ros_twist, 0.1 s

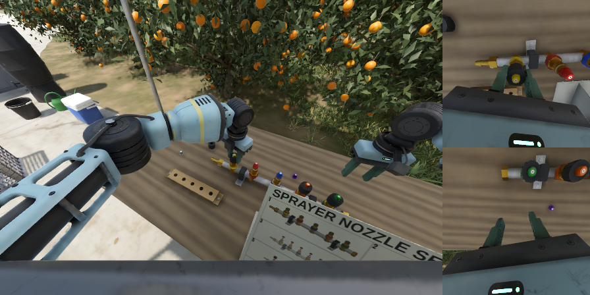R 419 -432 166, 0 0 -100, 28 96 0, 51. L 537 -53 112, 0 0 -100, -72 -70 0, 34. Base. Camera 154 0 567, 69 0 -72, 0 -100 0

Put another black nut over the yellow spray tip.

right_twist: {linear: {x: 0.000, y: 0.000, z: 0.000}, angular: {x: 0.00, y: 0.00, z: 0.00}}
right_gripper: {position: 0.051}
left_twist: {linear: {x: 0.000, y: 0.000, z: 0.000}, angular: {x: 0.00, y: 0.00, z: -0.02}}
left_gripper: {position: 0.045}
cmd_vel: {linear: {x: 0.000, y: 0.000}, angular: {z: 0.00}}
